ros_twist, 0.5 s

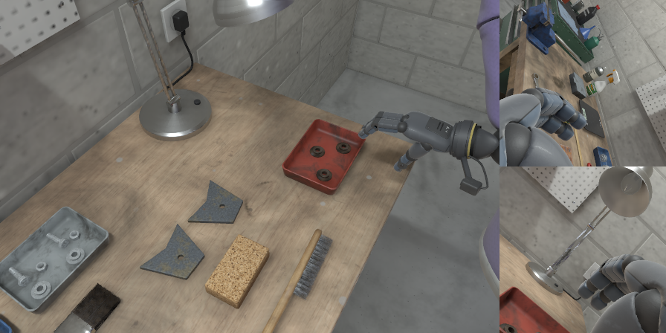R 158 -440 101, 43 -41 -80, 58 -56 59, 78, tips 17 -7 105, 26 87 107, 7 87 107. L 410 100 265, 53 -84 5, -81 -49 33, 83, tips 17 11 104, 26 -92 107, 7 -92 107. Camera 502 12 644, -13 -65 -75, -98 22 -2

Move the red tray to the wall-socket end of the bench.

right_twist: {linear: {x: 0.000, y: 0.003, z: -0.001}, angular: {x: 0.00, y: 0.00, z: 0.00}}
right_gripper: {position: 0.078}
right_thumb: {thumb_x: 0.000, thumb_y: 0.000, thumb_z: 0.000}
right_index: {index_x: 0.000, index_y: 0.000, index_z: 0.000}
right_middle: {middle_x: 0.000, middle_y: 0.000, middle_z: 0.000}
left_twist: {linear: {x: 0.000, y: 0.000, z: 0.000}, angular: {x: 0.00, y: 0.00, z: 0.00}}
left_gripper: {position: 0.083}
left_thumb: {thumb_x: 0.000, thumb_y: 0.000, thumb_z: 0.000}
left_index: {index_x: 0.000, index_y: 0.000, index_z: 0.000}
left_middle: {middle_x: 0.000, middle_y: 0.000, middle_z: 0.000}
